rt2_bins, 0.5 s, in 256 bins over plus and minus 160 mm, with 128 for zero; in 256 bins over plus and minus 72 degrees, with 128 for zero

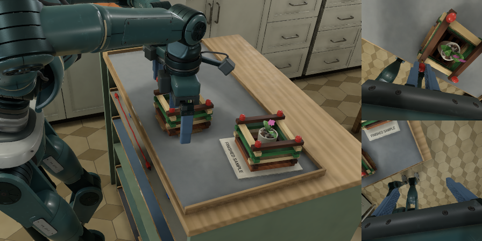R 367 -311 290, 0 0 -100, 0 -100 0, 110. L 388 89 149, 0 1 -100, 47 -88 -1, 15. Base. Camera 221 -937 781, 18 77 -61, 98 -19 5

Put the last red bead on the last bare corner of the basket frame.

0 128 128 128 128 128 128 0 129 128 124 128 128 128 255 128 128 128
